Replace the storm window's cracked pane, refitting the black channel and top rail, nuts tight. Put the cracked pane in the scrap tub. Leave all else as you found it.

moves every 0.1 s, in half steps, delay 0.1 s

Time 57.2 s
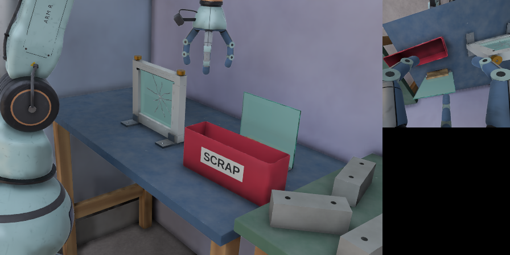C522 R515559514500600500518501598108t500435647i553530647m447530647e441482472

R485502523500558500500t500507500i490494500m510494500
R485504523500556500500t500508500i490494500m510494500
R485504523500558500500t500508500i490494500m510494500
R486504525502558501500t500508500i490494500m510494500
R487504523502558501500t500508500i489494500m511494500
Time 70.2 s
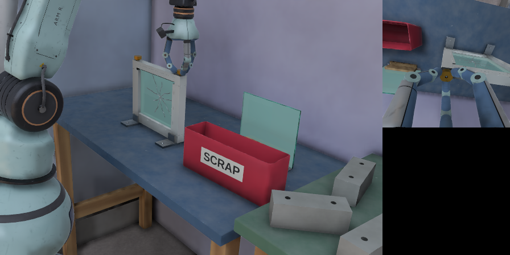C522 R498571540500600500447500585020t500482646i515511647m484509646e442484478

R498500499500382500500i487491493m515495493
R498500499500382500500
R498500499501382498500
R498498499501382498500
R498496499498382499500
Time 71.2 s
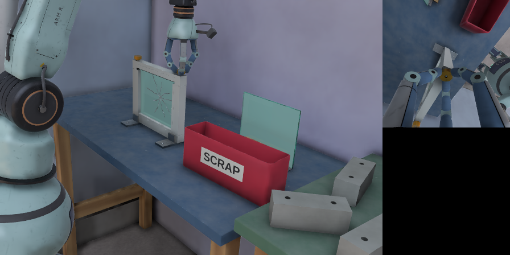C522 R498570541500600499420500440020t500482646i515510647m484509646e442484478

hold
R500498500501504498500t500509496i490494495m511496495
R500502500500514500500t500503499i496498499m504499499
R500502500502554501500t500499500i501500500m499500500
R500500500502596501500t500497500i502502500m497501500
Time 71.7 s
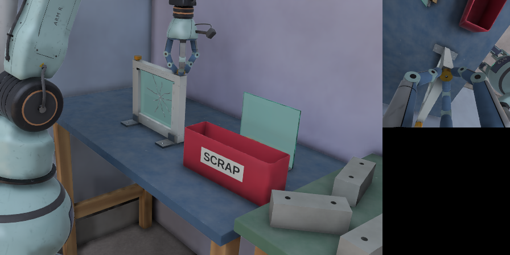C522 R498570541500600500410500455022t500481647i517510647m484510646e442484478

R498500499500616500500t500495500i504503500m495502500
R500502500499618502500t500494500i505503499m494503500
R500500500499616502500t500495500m496502500
R500500500500618500500t500498500
R500500500500618500500i501500500
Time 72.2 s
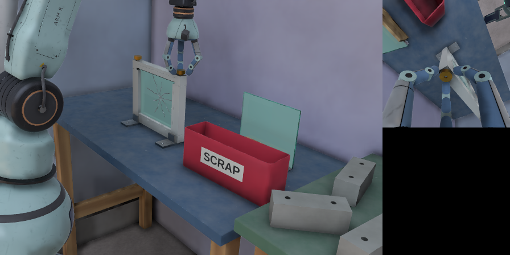C522 R498571541500600500420500560035t500474647i522513646m478512646e442484478

R500500500500618500500
R500500500500616500500
R500500500502618501500
R500500500502620501500
R500500500500616500500
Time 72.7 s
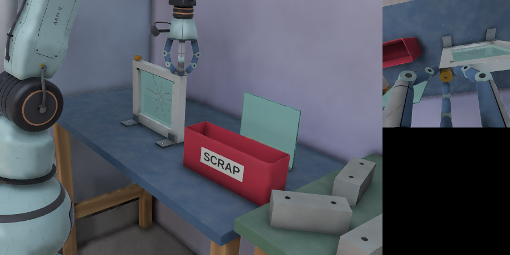C522 R498571541500600500519500598035t500474647i522513646m478512646e442484478

R500500500499618502500
R500500500502616501500
R500500500502616501500
R500500500500618500500
R500500500500620500500
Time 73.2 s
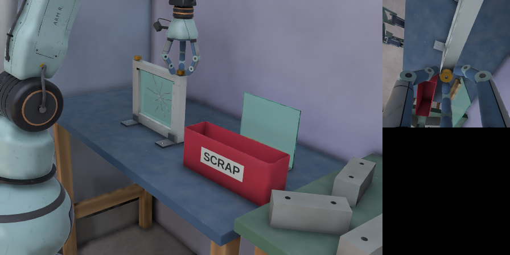C522 R498571541500600500597500525035t500474647i522513646m478512646e442484478

R500500500500616500500
R500500500502616501500
R500500500502618501500
R500500500499618502500
R500500500499616502500
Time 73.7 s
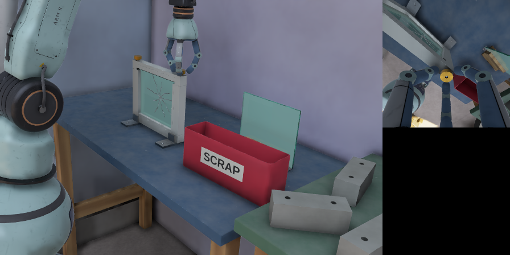C522 R498571541500600500565500424035t500474647i522513646m478512646e442484478

R500500500500618500500
R500500500500618500500t500505500i496497500m504498500
R500500500500618500500
R500500500500610500500t500505500
R500500500500566500500t500505500i496498500m504498500
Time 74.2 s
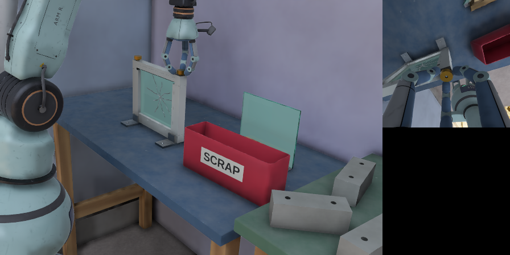C522 R498571541500600500462500408026t500479647i519511647m481511646e442484478

R500500500500510500500t500505500i496498500m504498500
R500500500500450500500t500501500i498499500m504498500
R500500500500406500500t500502499i497499499m502499499
R500500500500388500500t500506497i493495496m507497496
R500500500501384498500t500511495i488492493m512494493
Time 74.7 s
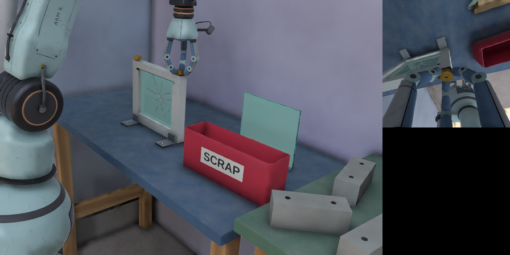C522 R498570541500600500511500401022t500481647i517511647m483509647e442484478

R500500500501382498500t500512495i487490493m514493493
R500500500500382500500
R500498500498382499500
R500498500500382500500
R500500500500380500500m514494493
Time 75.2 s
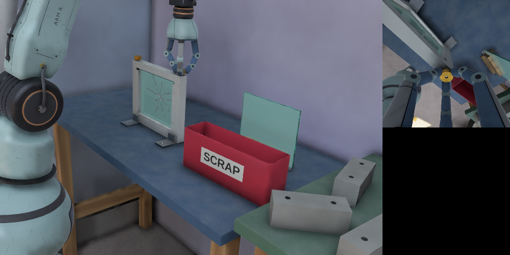C522 R498571541500600500595500468020t500483646i516510646m484509646e442484478

R500500500500384500500
R500498500501382498500
R500498500501382498500
R500500500500382500500
R499500502498384499500
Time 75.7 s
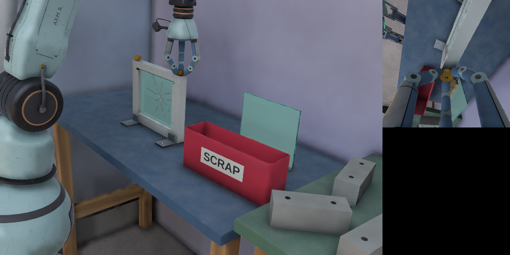C522 R498571540500600500571500571020t500483646i516510646m484509646e442484478

R499498502498382499500
R499498502500380500500i489490493m514495493
R499500502500382500500
R499500502500382500500
R499500502500382500500
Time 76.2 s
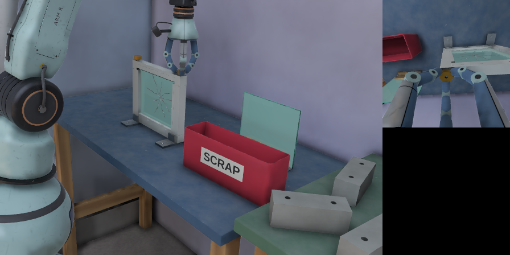C522 R498571540500600500467500595020t500482647i516509646m484509646e442484478

R499500502501382498500
R499498502501380498500
R497498500500384500500
R497500500500384500500
R498498499500382500500
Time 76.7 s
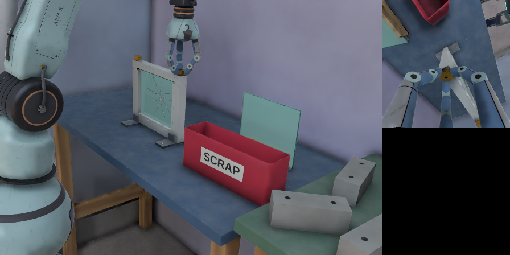C522 R498570541500600500401500512020t500482647i516509646m484509646e442484478

R498496499501382498500
R498496499501390498500
R498494499500430500500
hold
R500496500500496500500
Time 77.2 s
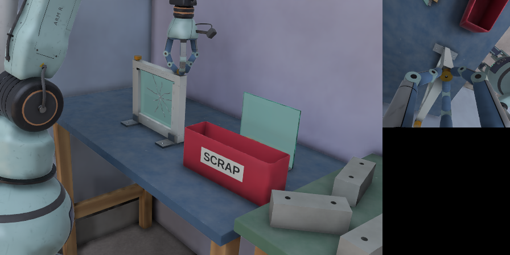C522 R498570541500600500419500441020t500482647i516509646m484509646e442484478

hold
hold
R498498499500502500500t500508496i491493495m510496496
R498502499500512500500t500503499i497497499m503498499
R498502499500554500500t500499500i501501500m499501500
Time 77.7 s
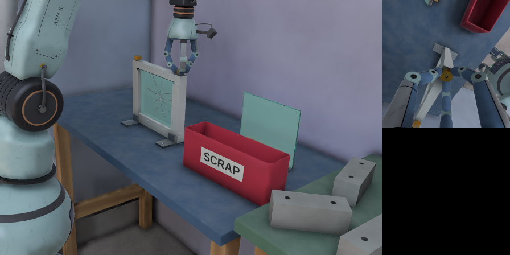C522 R498570541500600500417500444021t500482647i517509646m484509646e442484478

R498500499500596500500t500497500i502502500m497502500
R498500499500614500500t500495500i504503500m495502500
R498502499499618502500t500494499i505504500m494503500
R500500500500620503500i503503500m497502500
R502500501500618500500t500498500i501501500
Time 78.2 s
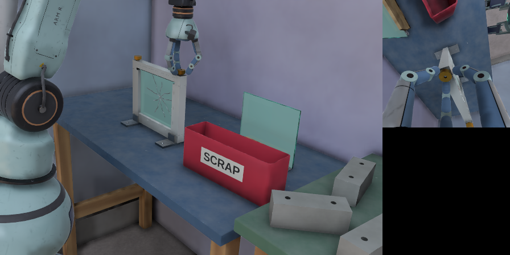C522 R498570541500600500409500542034t500475646i522512647m479512646e442484478

R500500500500616500500
R500500500500618500500
R500500500502618501500m500500501
R500500500502616501500
R500500500499618502500
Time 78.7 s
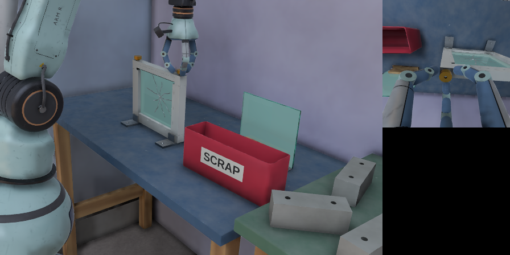C522 R498570541500600500497500600034t500474647i522512647m478513647e442484478

R500500500499618502500
R500500500500618500500
R500500500502616501500
R500500500502618501500
R500500500500620500500
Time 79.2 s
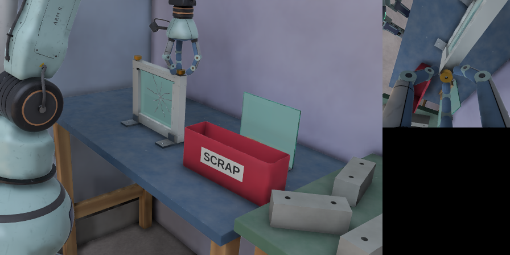C522 R498570541500600500589500546034t500474647i522512647m479513647e442484478

R500500500500618500500
R500500500500620500500
R500500500502618501500
R500500500502618501500
R501500498500618500500
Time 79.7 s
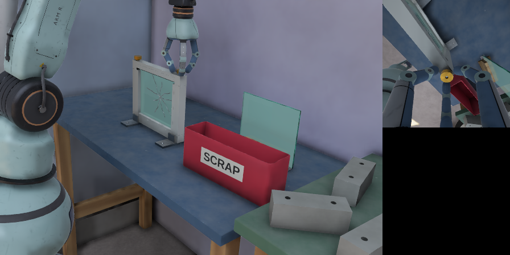C522 R498570541500600500580500440034t500474647i522512647m479513647e442484478

R500500500499616502500
R500500500500618500500
R500500500500618500500t500506500i496498500m505497500
R498500499500618500500
R500500500500610500500t500506500i496498500m505497500
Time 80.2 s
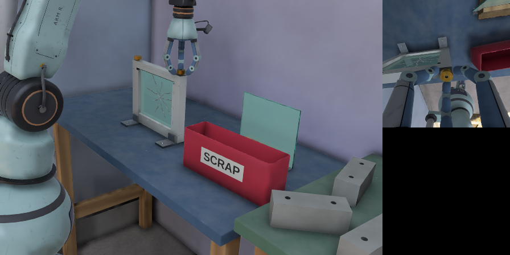C522 R498570540500600500481500402028t500478647i519511647m481511647e442484478

R500500500500566500500t500506500i496498500m505497500
R500500500500514500500t500501500i496497500m505497500
R500500500500452500500t500502499i499500499m502499499
R500500500500404500500t500506497i494497497m506496496
R500500500500386500500t500511495i489493494m512494493
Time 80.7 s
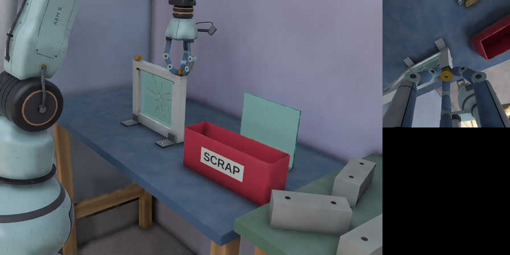C522 R498570541500600500490500401023t500481647i518511647m484509647e442484478

R500500500500382500500t500513494i486490492m515492491
R500500500500382500500m515493492
R500500500500384500500t500511495
R500498500501382498500
R500498500501384498500
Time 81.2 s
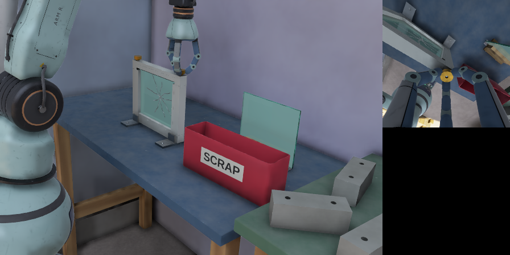C522 R498571540500600500585500447020t500482646i516511646m485509646e442484478

R499498502500382500500
R499498502500382500500
R499498502500382500500i488489493
R499498502500380500500
R499498502500382500500
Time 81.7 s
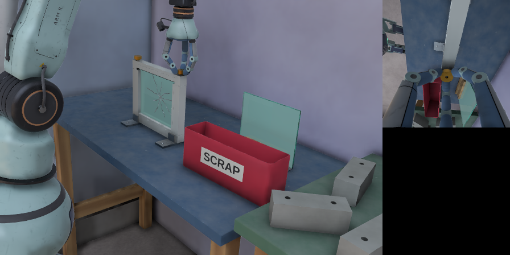C522 R498571540500600500584500554020t500482646i516511646m484509646e442484478

R499498502500384500500
R499498502501382498500m516494492
R497498500501382498500
R497498500498382499500
R496498502498382499500
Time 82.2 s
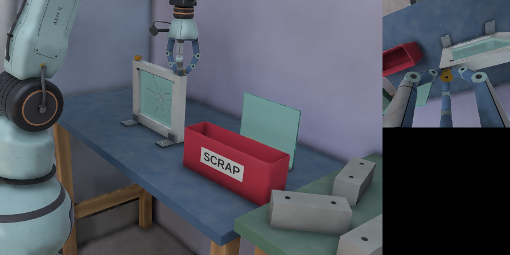C522 R499570540500600500489500599020t500482646i516510646m485509646e442484478

R497498500500382500500
R497498500500382500500
R497500500500382500500
R496498499500382500500
R497498498500382500500
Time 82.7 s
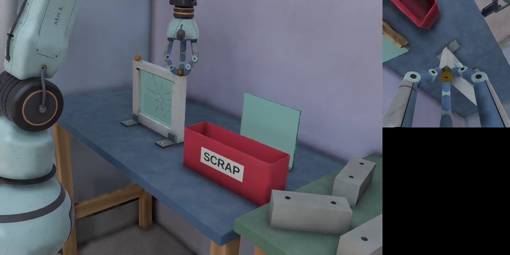C522 R498570541500600500406500533020t500482646i516510646m485509646e442484478

R498498499500384500500
R498496499500384500500i489489493m516495492
R498494499501390498500
R498494499501432498500
hold
